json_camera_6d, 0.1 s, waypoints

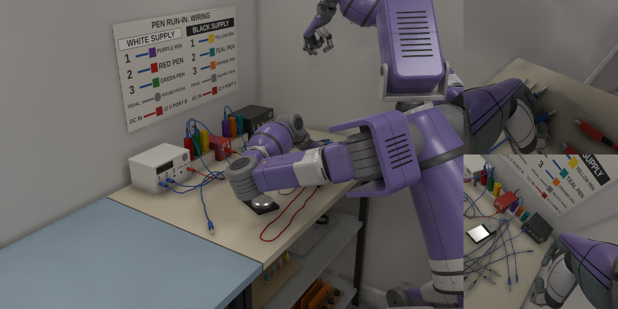R 311 -346 1513, 39 86 33, -73 7 68, 13, tips 17 27 106, 18 67 107, 6 43 74, -10 40 66. L 290 68 1461, 8 94 34, -84 25 -48, 10, tips 17 -29 106, 18 -65 108, 6 -43 74, -10 -40 66. Base. Camera 1456, -5 -92 -40
{"right": {"position": [0.311, -0.346, 1.513], "rotation": [-0.562, 0.502, -0.658, -0.730, 0.072, 0.679], "gripper": 0.013, "thumb": [0.017, 0.027, 0.106], "index": [0.018, 0.067, 0.107], "middle": [0.006, 0.043, 0.074], "ring": [-0.010, 0.040, 0.066]}, "left": {"position": [0.290, 0.068, 1.461], "rotation": [0.535, 0.248, -0.808, -0.841, 0.250, -0.480], "gripper": 0.010, "thumb": [0.017, -0.029, 0.106], "index": [0.018, -0.065, 0.108], "middle": [0.006, -0.043, 0.074], "ring": [-0.010, -0.040, 0.066]}, "base": [0.000, 0.000, 0.000]}

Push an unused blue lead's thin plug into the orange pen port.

{"right": {"position": [0.311, -0.346, 1.513], "rotation": [-0.568, 0.500, -0.654, -0.726, 0.070, 0.684], "gripper": 0.014, "thumb": [0.016, 0.027, 0.107], "index": [0.018, 0.067, 0.108], "middle": [0.006, 0.044, 0.073], "ring": [-0.010, 0.040, 0.066]}, "left": {"position": [0.290, 0.069, 1.461], "rotation": [0.549, 0.243, -0.800, -0.832, 0.255, -0.493], "gripper": 0.010, "thumb": [0.018, -0.029, 0.106], "index": [0.018, -0.065, 0.108], "middle": [0.006, -0.044, 0.074], "ring": [-0.010, -0.040, 0.065]}, "base": [0.000, 0.000, -0.001]}
